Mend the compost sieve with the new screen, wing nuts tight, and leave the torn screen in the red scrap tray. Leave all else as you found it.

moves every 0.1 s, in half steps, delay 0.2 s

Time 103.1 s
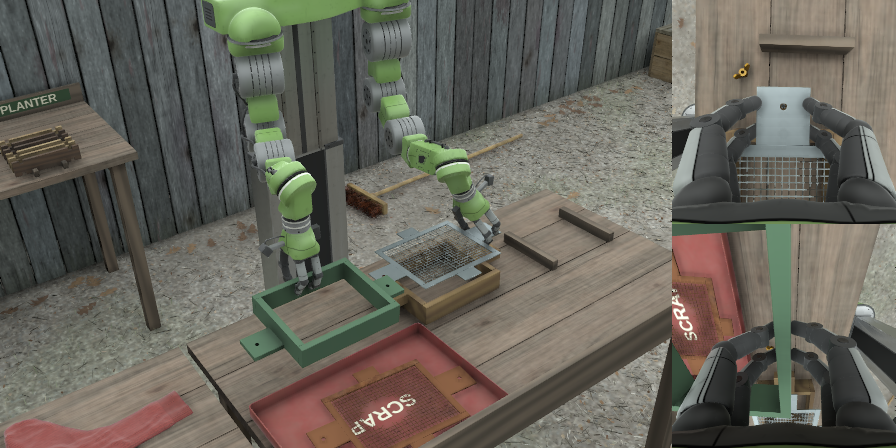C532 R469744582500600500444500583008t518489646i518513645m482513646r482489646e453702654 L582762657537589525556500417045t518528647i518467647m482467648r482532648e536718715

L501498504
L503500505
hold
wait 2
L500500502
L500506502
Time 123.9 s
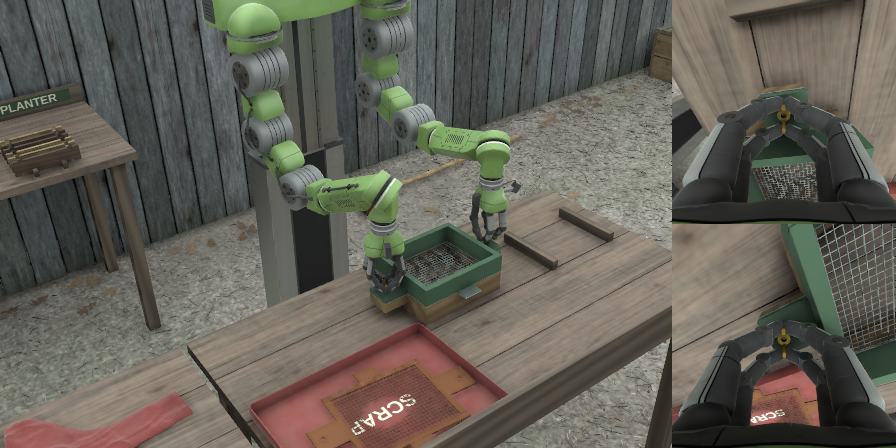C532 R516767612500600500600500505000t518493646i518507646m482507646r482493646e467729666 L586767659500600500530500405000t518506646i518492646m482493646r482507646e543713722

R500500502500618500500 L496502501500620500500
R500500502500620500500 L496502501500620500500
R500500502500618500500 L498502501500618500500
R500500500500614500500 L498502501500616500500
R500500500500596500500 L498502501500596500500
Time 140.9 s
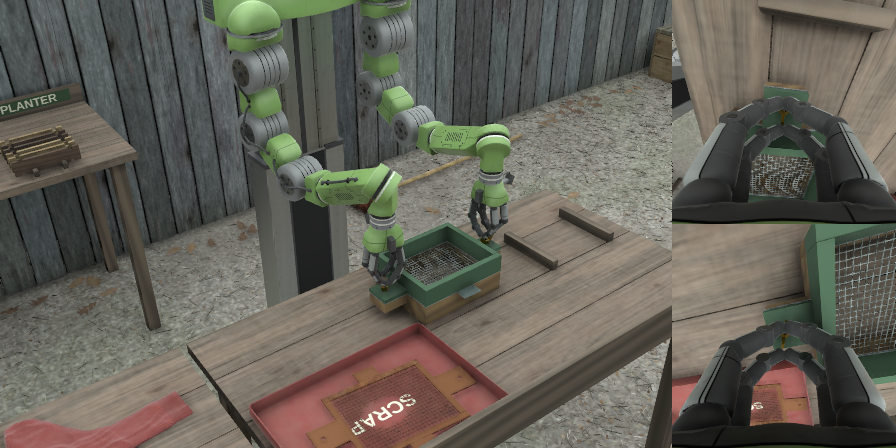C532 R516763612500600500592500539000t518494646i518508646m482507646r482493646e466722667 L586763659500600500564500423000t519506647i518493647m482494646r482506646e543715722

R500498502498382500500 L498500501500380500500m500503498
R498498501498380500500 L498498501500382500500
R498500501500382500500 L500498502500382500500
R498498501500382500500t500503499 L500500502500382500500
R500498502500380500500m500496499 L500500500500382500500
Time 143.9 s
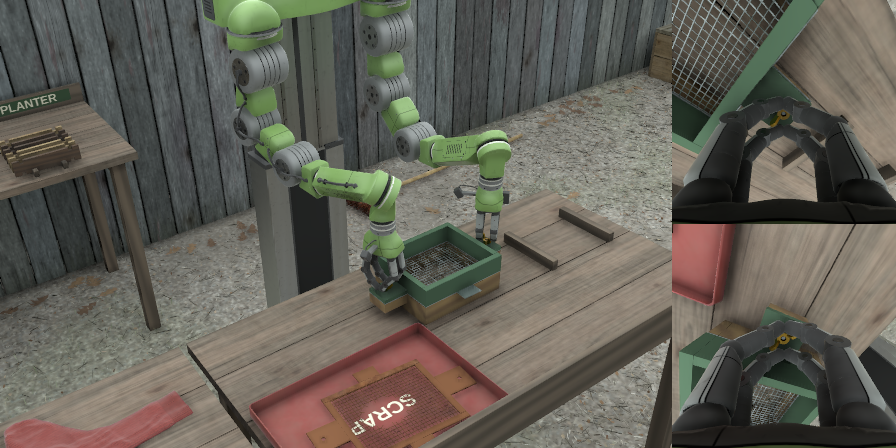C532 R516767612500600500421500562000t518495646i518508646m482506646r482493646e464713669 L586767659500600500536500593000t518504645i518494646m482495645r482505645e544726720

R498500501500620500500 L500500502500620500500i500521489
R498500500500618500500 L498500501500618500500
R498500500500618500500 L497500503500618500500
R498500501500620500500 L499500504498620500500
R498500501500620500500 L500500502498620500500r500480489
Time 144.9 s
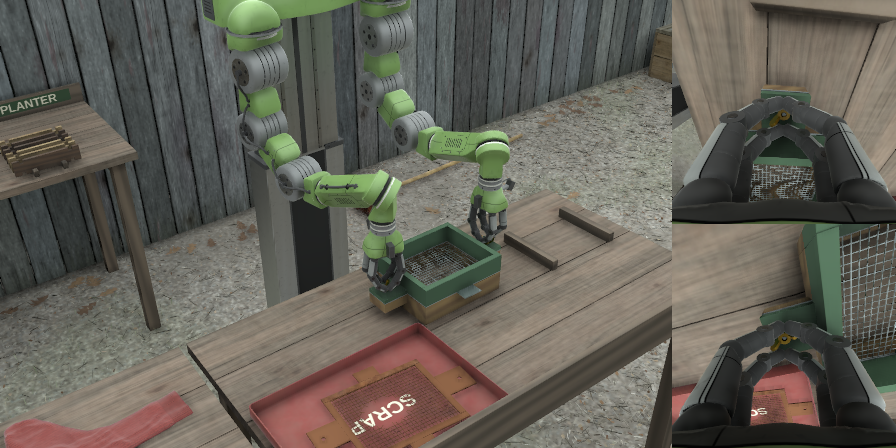C532 R516767612500600500597500523000t518494646i518507646m482507646r482494646e465723668 L585767659500600500551500414000t519504646i518493647m482495646r482505646e543719722

R500500502500620500500 L501500502498620500500t500494497i500512495m500510495r500490495
R500500502500618500500 L501500502500618500500t500498499i500505498m500504498r500496498
R500500500500620498500 L500500502500620500500t500499499m500503499r500496498
R498498500500618498500 L500498502498620500500i500505498r500496498
R498498501500620500500m500497498 L501498502498620500500
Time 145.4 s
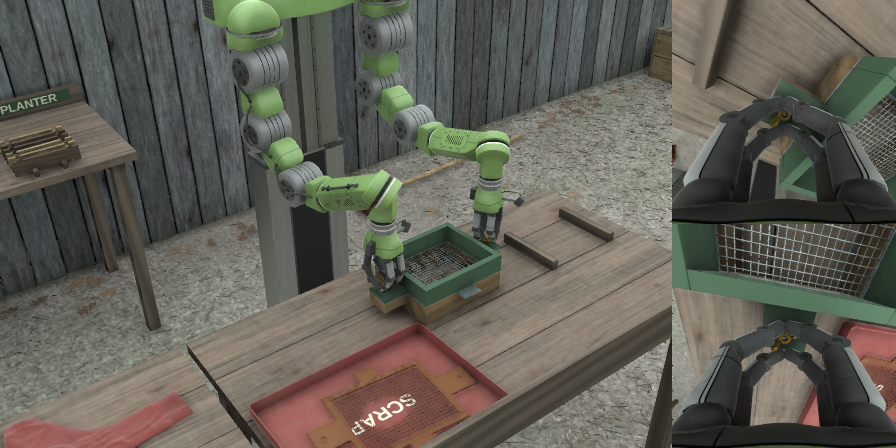C532 R516767613500600500571500430000t518495646i518508646m482507646r482494646e466727667 L585767659500600500454500411000t519505646i518493647m482495646r482506647e543714722

R498500501500606500500 L502500500500608500500t500492496i500512494m500510495r500488494
R498500501500582500500 L500500500500590500500t500487494i500519490m500517491r500481490
R498498501500554500500 L498498500500562500500t500486493i500520489m500518490r500479489
R498498501500524500500e502504499 L498498501498528500500t500489494i500517491m500515492r500483491e500460500
Lt500491496i500514493m500512494r500486493
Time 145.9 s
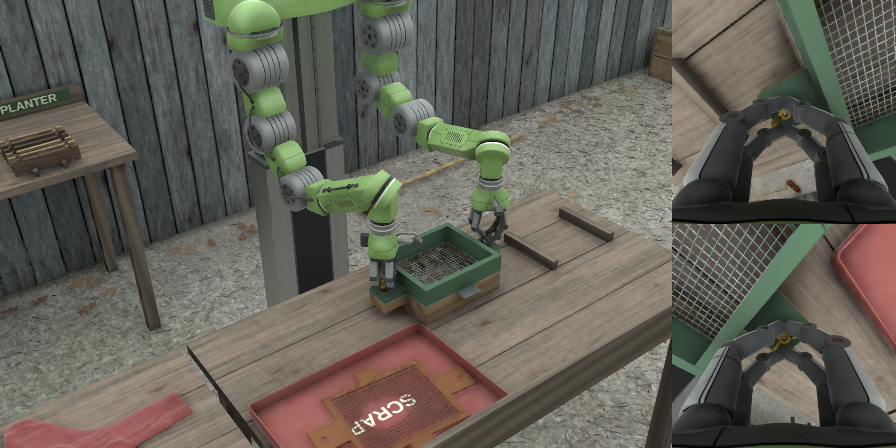C532 R516767613500600500475500403000t518494646i518507646m482506646r482493646e467730667 L586767659500600500400500499000t519504646i518494646m482495645r482506646e542710723

L498498501500500500500i500515493m500513494r500485493
Lt500494498i500510496m500508497r500490496
Ri500498499
R498496500500486500500m500496499 L498496501500484500500
R498490500500460500500 L498490501500452500500
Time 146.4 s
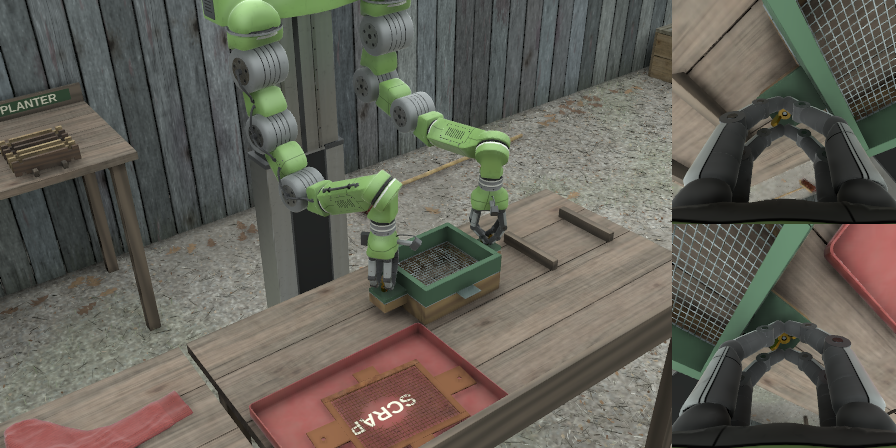C532 R516767613500600500470500405000t518494646i518507646m482507646r482493646e467730667 L586767659500600500400500506000t519504646i518493647m482495646r482506647e542705723

R498484501500430500500 L500482500500422500500t500493497i500512495m500510496r500489495
R500480502500402500500 L500480502500398500500t500491496i500514494m500512495r500487494
R500482502500386500500 L500484502500386500500t500490496i500516493m500514494r500485493
R500490502500382500500i500497499 L500492502500382498500t500489494i500518491m500515492r500483491
R498496501500382500500 L498496501500382498500t499488494i500519490m500517491r500481490
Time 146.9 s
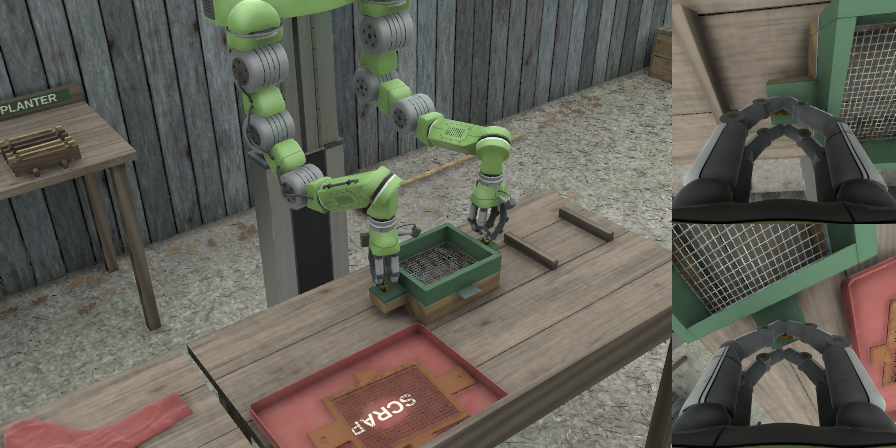C532 R516764612500600500530500405000t518494646i518508646m482506646r482493646e467728666 L586764659499600500417500444000t519504646i518493647m482495646r482506647e542706723

R498498501500382500500 L498498501500380500500t499486493i500521489m500519490r500479489
R498500501500380500500 L498498501500380500500t500493496i500512494m500510495r500488494
R500500502500380500500 L500500502500382500500t500498499i500505498m500503499r500495498
R500498502500382500500 L500500502500382500500
R500498502500382500500 L500498502500382500500t500498499m500503498r500496498
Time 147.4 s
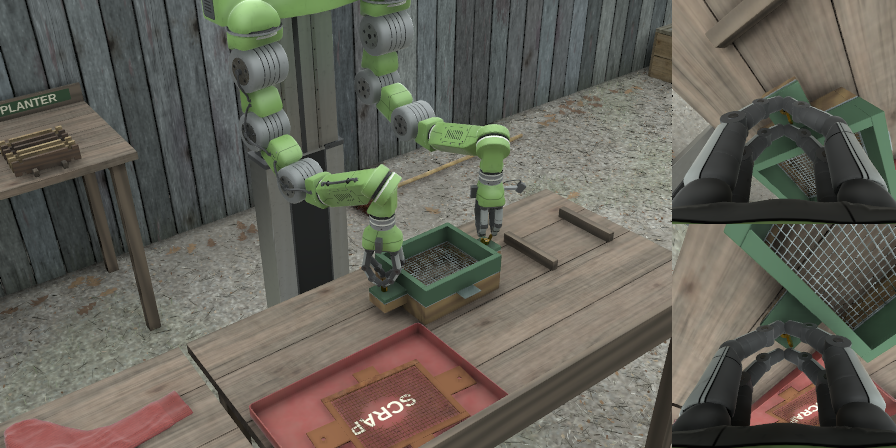C532 R515763612500600500599500485000t518494646i518508646m482506646r482493646e466724667 L586763659500600500514500401000t519504646i518493647m482495646r482506647e542711723

R498498501500382500500 L498498501500382500500
R498498501500380500500 L498498500500380500500t500498498i500505498
R498498501500382500500 L498500501500382500500
R498498501500382500500t500503499 L500500502500382500500
R500500502500380500500 L500500502500380500500
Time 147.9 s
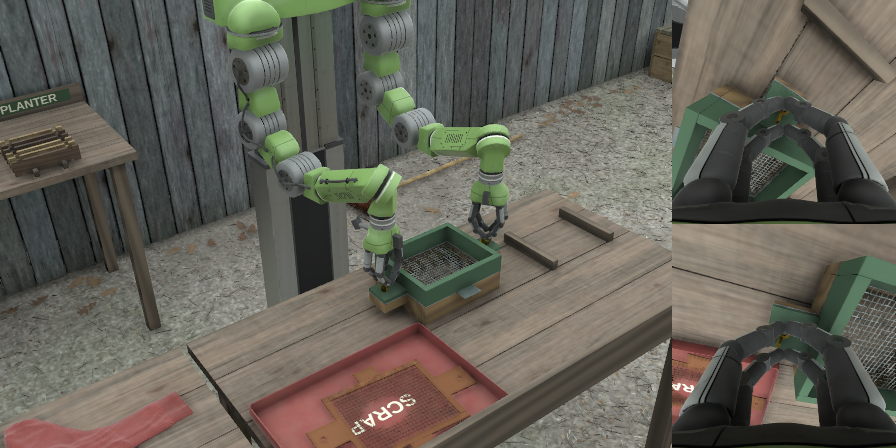C532 R515763612500600500556500583000t518494646i518508646m482506646r482493646e465720668 L586763659500600500595500470000t519506646i518493647m482494646r482506647e543716722

R500500502500380500500 L500498502500380500500i500504498
R498498501500382500500 L498498501500382500500
R498498501500382498500 L498498500500382500500
R498498501500380498500 L498500501500380500500i500504498m500503499r500496498
R500498502498382500500 L500498502500382500500
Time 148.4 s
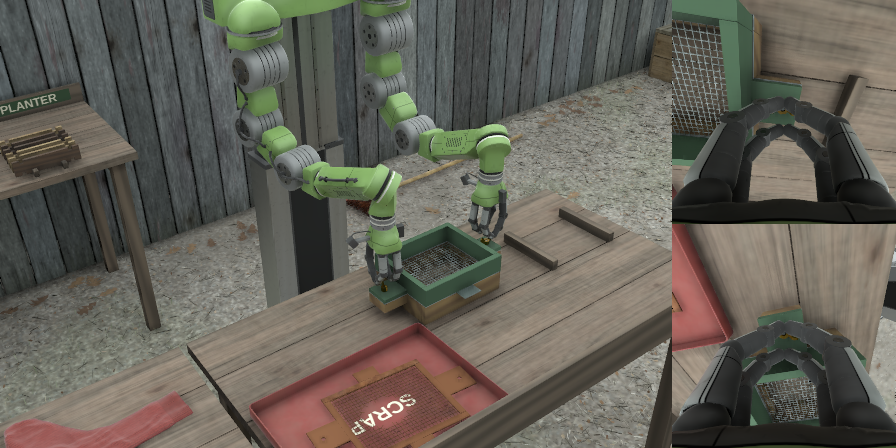C532 R515763612500600500450500587000t518495646i518508646m482506646r482493646e465715669 L586763659500600500569500573000t519506646i518493647m482494646r482506646e543721721

R500498502498380500500 L500498502500380500500m500503498
R498500501500382500500 L500500502500382500500
R498500501500382500500 L500498502500382500500
R498500501500380500500 L500498502500380500500
R498498501500382500500 L500498502500382500500t500498499m500503499
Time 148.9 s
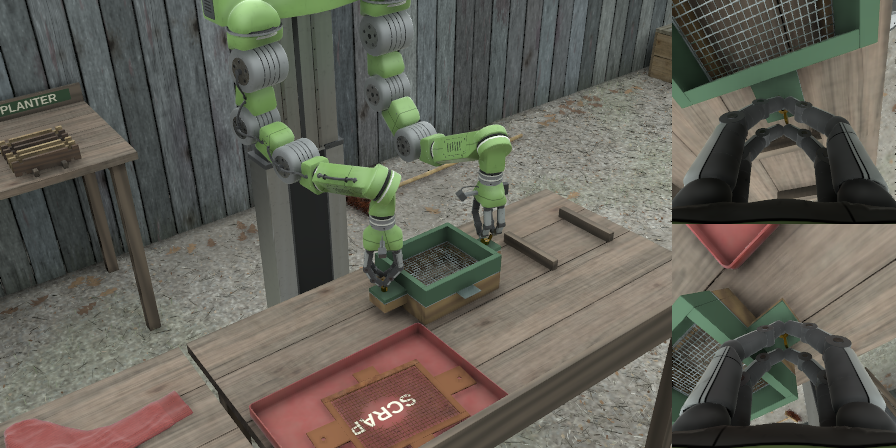C532 R515763612500600500400500493000t518495646i518508646m482506646r482493646e464711669 L586763659500600500464500593000t519506646i518493647m482493646r482506646e544726720

R498498501500380500500 L498498501500382500500
R500498502500394500500 L498498501500392500500
R500498502500416500500 L498498501500408500500i500503498
R500506502500444498500e500486500 L498506501498436500500
R498520501 L500520502498470500500
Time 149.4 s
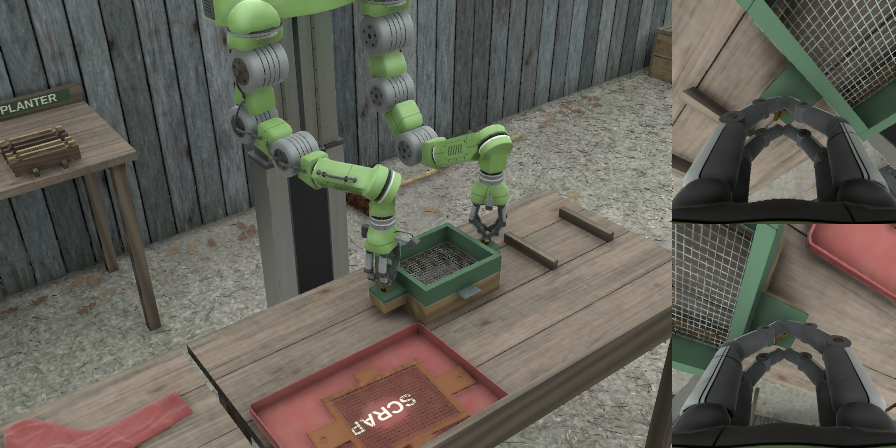C532 R515763612500600500456500410000t518495646i518508646m482506646r482493646e464706670 L586763659500600500401500514000t519506646i518493646m482493646r482506646e545728719

R498520501500494500500 L500522502500506500500
L500512502500538500500
R500504502500518500500 L498504501500568500500
R498504501500546500500 L498500501500596500500t500496498i500507497m500506497r500494497
R497504503500576500500i500497499 L498500501500612500500t500491496i500514494m500513494r500487494
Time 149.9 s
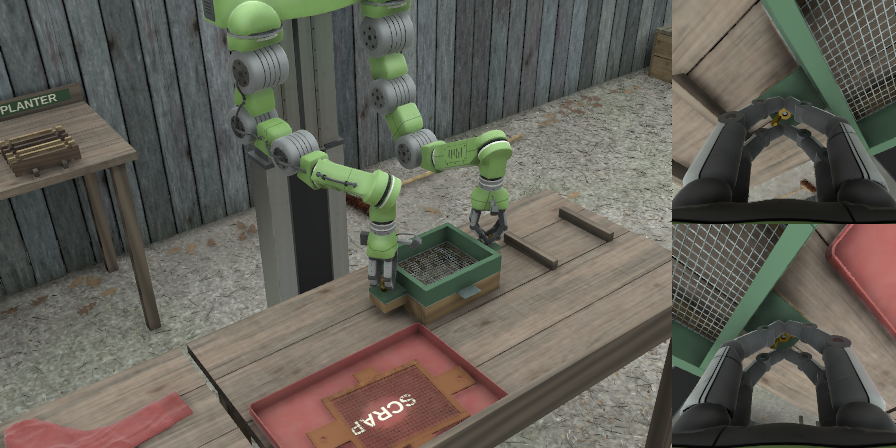C532 R515767612500600500474500404000t518495646i518508646m482506646r482493646e464705670 L586767659500600500400500506000t519506646i518493646m482493646r482506646e545731719

R495504503500602500500 L498500501500618500500t500489495i500517492m500516492r500484492
R496502501500616500500 L497500503500620500500t500488495i500519491m500518492r500482491
R498502501500620500500 L497500503500618500500t499487494i500520490m500519491r500481490
R497502503500620500500t500502498 L500500502500618500500
R497500503500620500500 L500500502500618500500
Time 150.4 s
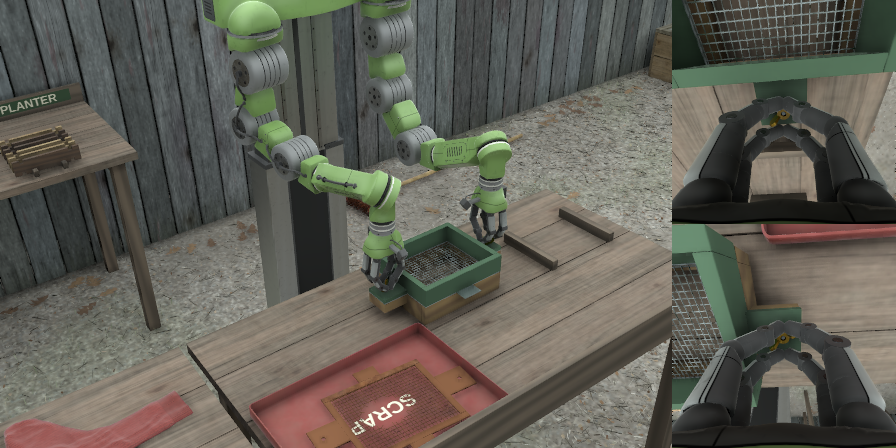C532 R515767612500600500410500457000t518495646i518507646m482506646r482493646e464709670 L586767659500600500463500593000t519504645i518493646m482494645r482505646e544729720

R498500501500620500500i500498499 L500500502498618500500t500487494i500521489r500480490
R500500502500620500500 L500500502498618500500
R500500502500620500500 L498500501500618500500
R498500500500620500500 L498500501500618500500m500519491
R498500500500620500500 L497500503500618500500
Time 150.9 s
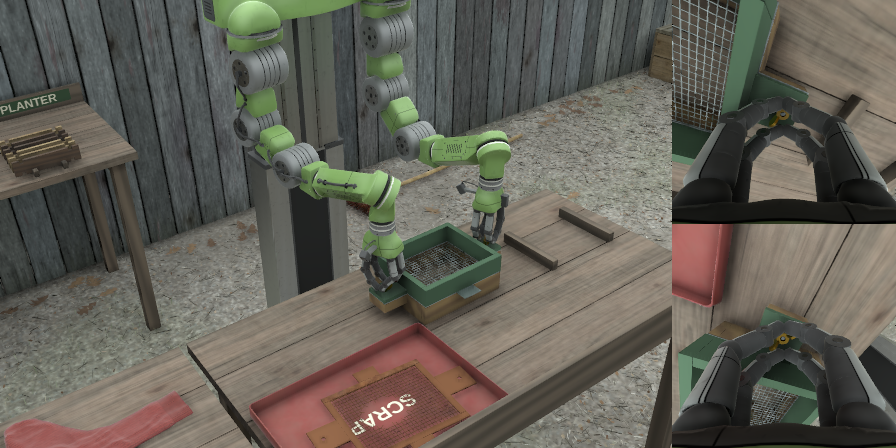C532 R515767613500600500422500563000t518494646i518507645m482506646r482493646e464714670 L586767659500600500566500575000t519503646i518493646m482494646r482505646e544726721

R498500500500620500500 L497500503500618500500
R498500501500620500500 L500500502500620498500
R498500501500620500500 L500500502500620498500m500519490
R498500501500618500500 L499500504500618500500
R498500501500620500500m500497498 L499500504500618500500
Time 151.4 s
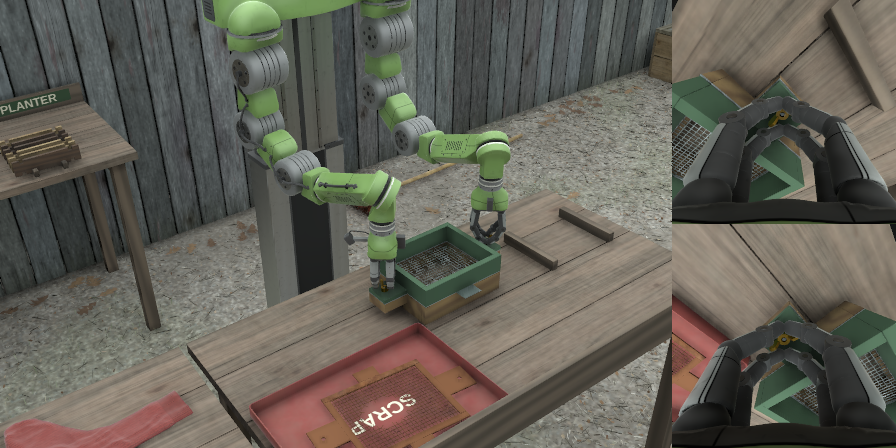C532 R515767612500600500523500597000t518494645i518507645m482506646r482494645e464719669 L586767659500600500596500473000t519503646i518493646m482495646r482505646e543722721

R500500502500620500500 L499500504500618500500
R500500502500620500500 L500498502500618500500
R498500501500618498500 L501500502498618500500
R498498501500618498500r500501499 L501500502498618500500
R498498501500620500500i500497499 L501498504500618500500
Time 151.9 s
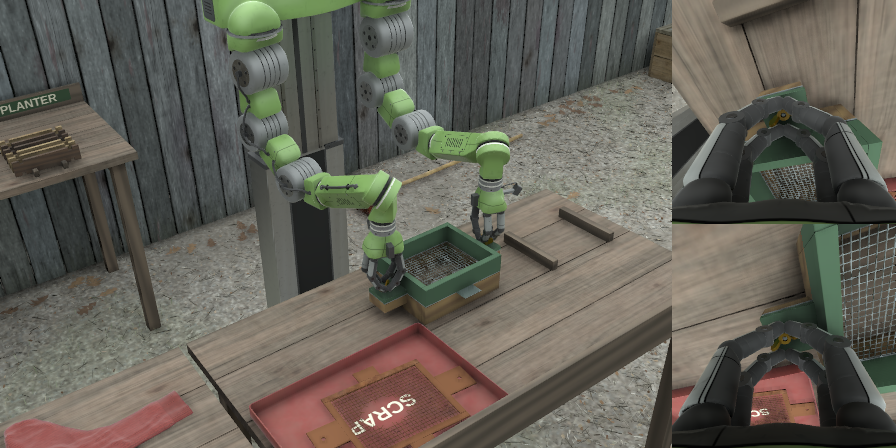C532 R515768612500600500598500522000t518494645i518507645m482507646r482495645e465724668 L585768659499600500519500402000t519503646i518493646m482495646r482505646e543718722

R498500500500620500500 L501500502500620498500t500494497i500512495m500509496r500489495
R498500500500620500500 L501500502498620500500t500496498i500510496m500507497r500491496
R498500500500620500500 L501500502498618500500t500491495i500517492m500514493r500484492
R499500498500610500500e503510497 L502500500500606500500t499487494i500522489m500518491r500478489e500450502
R496500499500590500500 L500500500500582500500
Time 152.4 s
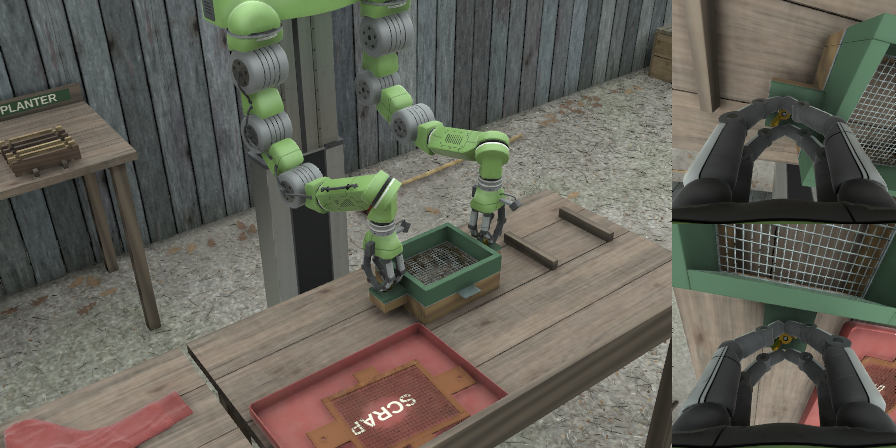C532 R515767613500600500562500422000t518494645i518507645m482507646r482494645e466728667 L585768659500600500421500439000t519504646i518493647m482496645r482507647e542713723

R496500499500560500500 L500500502500552500500m500517491
R498500500500528500500t500503499 L500500502500524498500
Ri500499500
hold
Rt500503499
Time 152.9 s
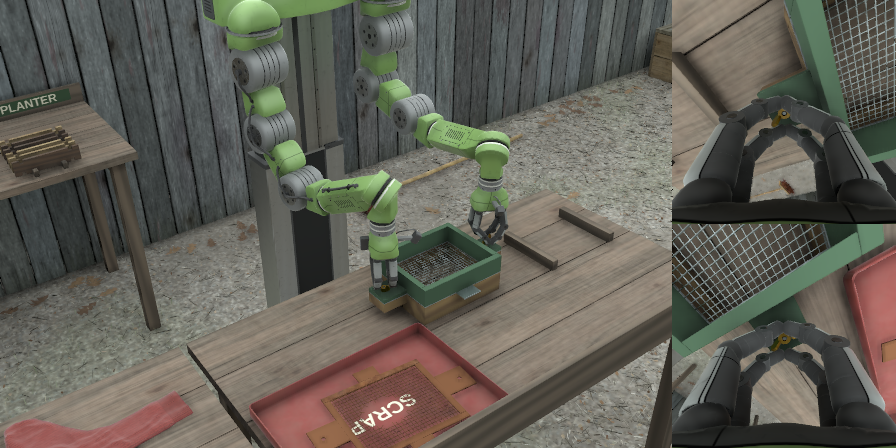C532 R515768613500600500509500400000t518493646i518506645m482507645r482493645e466729667 L586767659500600500401500488000t520502646i518492647m482497645r482507647e542706723

R498496500500496500500 L499498504500496500500
R498492500500486500500 L499494504500486500500
R498478500498474500500 L500480502500474500500r500478489
R498460501498460500500i500499499m500496499r500503499 L500460502500460500500t499489494i500521489m500517491r500479489
R497456503500460500500 L498452501500460500500t500489494i500521490m500517491r500480490
R498462501500470500500 L498460501500470500500
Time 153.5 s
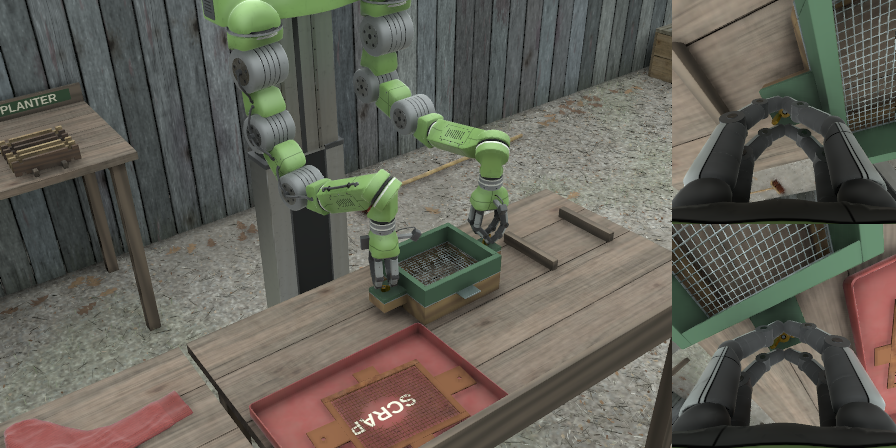C532 R515765612500600500520500402000t518494646i518507646m482507645r482493645e467728667 L586766659500600500403500477000t519503646i518493647m482496646r482506647e542706723

R498474500500482500500 L498474500500484500500t500488493i500521489r500479489
R500488500 L500490500500494500500t500488494
Lt500487493i500522489m500518490
Lt500490495i500518491m500514492r500483491
Ri500497499 Lt500498498i500507497m500504498r500493497
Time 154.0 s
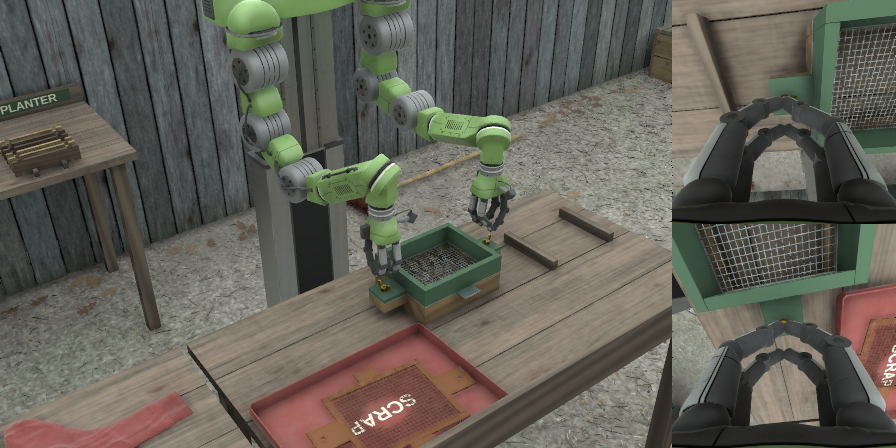C532 R515757612500600500542500409000t518494646i518508646m482506646r482493645e467723666 L586758659500600500411500455000t519503646i518493647m482496646r482506647e542704723

R496496501t500500499i500500499m500499500r500501500 L499496504t500501499i500504498m500500499r500497498
R494494500t500489501i500510501m500510501r500490501 L502494507t500512500i500492499m500489500r500509499
R489490495t500477501i500521501m500522501r500479501 L510490509t500523500i500479500m500478500r500522500
R482484489t500475501i500523502m500525501r500476501 L517484513t500525500i500475500m500475500r500525500
R475478485t500484500m500518500 L523478516t500517500
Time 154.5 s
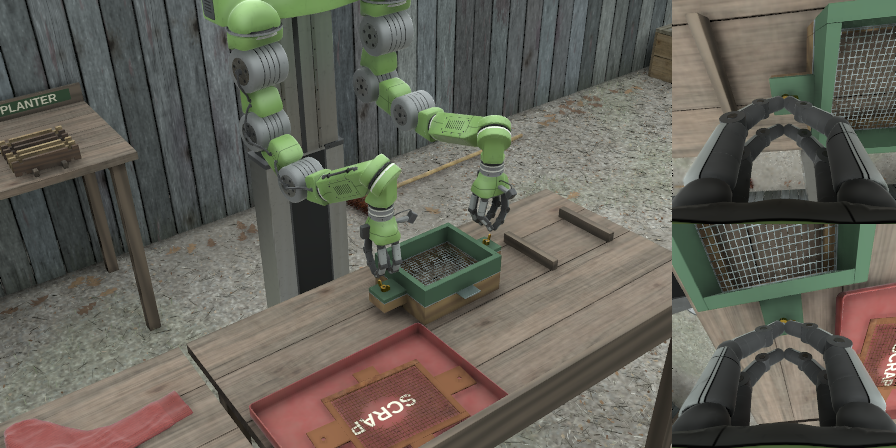C532 R515757612500600500542500409001t518492646i518509645m482508646r482492646e467723666 L586757660500600500411500455000t519508646i518493646m482493646r482507646e542704723

R471476485i500508500r500492500 L526476521t500507500i500491500m500491500r500509500
R469474482t500499500 L528474521
R469474482 L527474523
R469476482m500499500 L526474521t500499500
R473478485t500501500i500499500m500499500 L524478518i500501500m500501500r500499500
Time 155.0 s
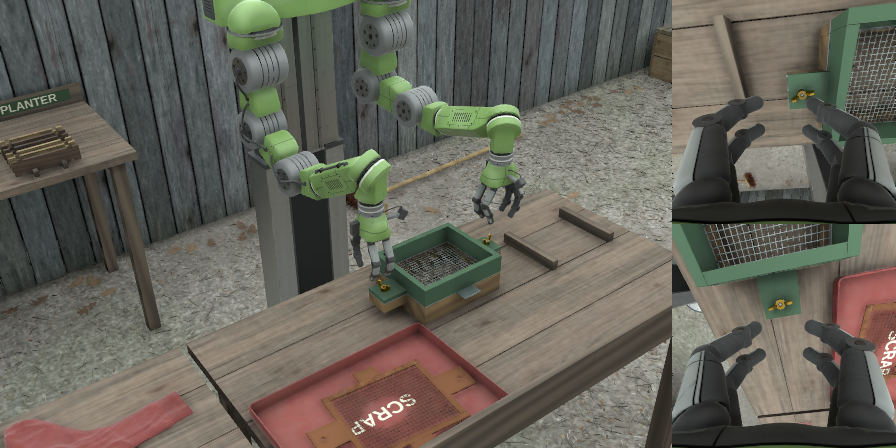C532 R509752608500600500542500409047t518468647i518531647m482531647r482469647e464717665 L593752664500600500411500455047t519532646i518469647m482469646r482531647e545701724

R480482489r500501500 L519482515
R485488492 L512488511
R491492496 L505492505
Re497460505 L501496502e508524494
L500498502
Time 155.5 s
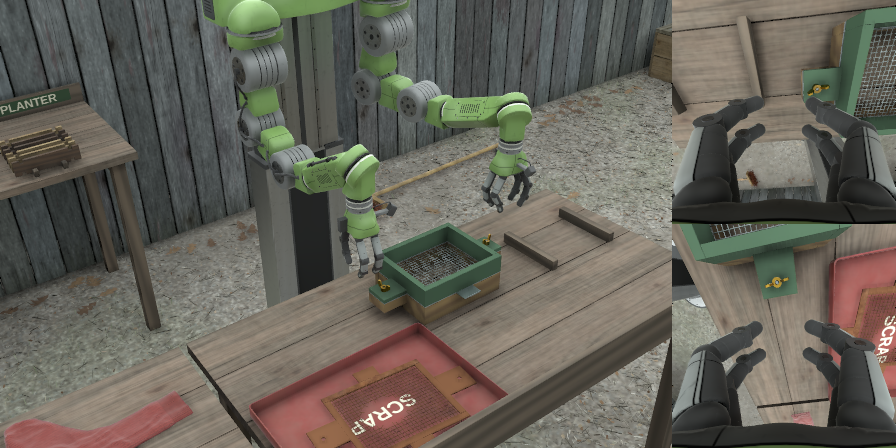C532 R502747604500600500542500409046t518469647i518531647m482531647r482469647e462712664 L599747668500600500411499455046t519531646i518469647m482469646r482531647e547697724

hold
hold
hold
hold
hold
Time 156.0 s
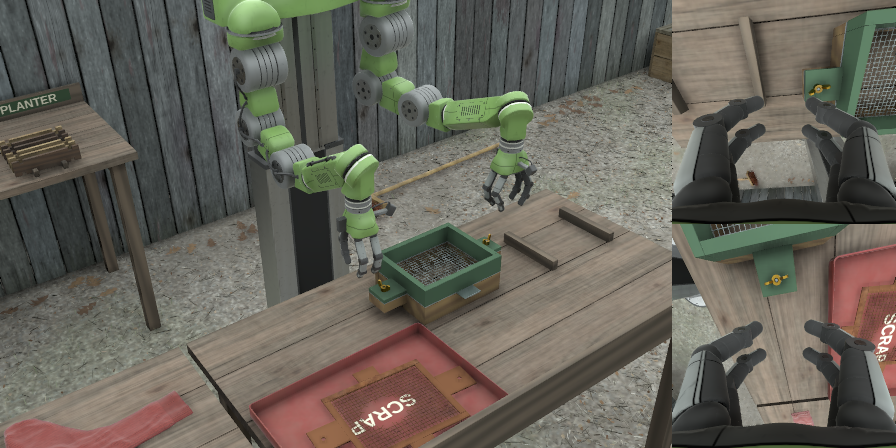C532 R502746603500600500542500409046t518469647i518531647m482531647r482470647e462712664 L599746668500600500411500455046t519531646i518470647m482470646r482531647e548700724

hold
hold
hold
hold
hold
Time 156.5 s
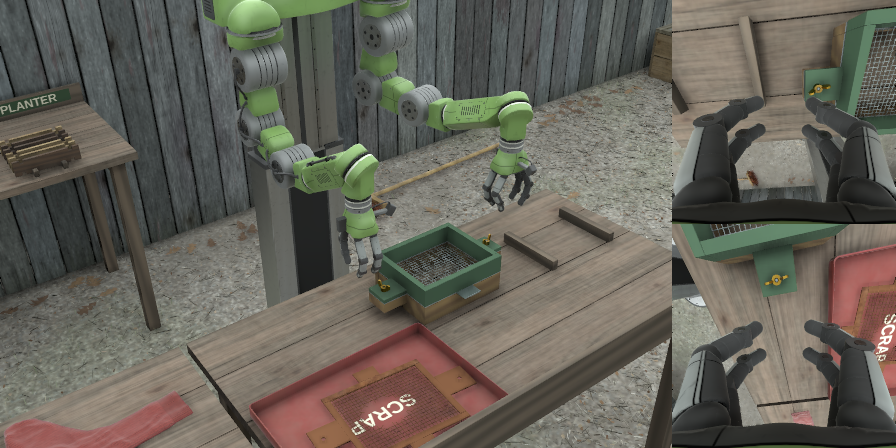C532 R502746603500600500542500409046t518469647i518531647m482531647r482470647e462712664 L599746668500600500411500455046t519531646i518470647m482470646r482531647e548700724

done
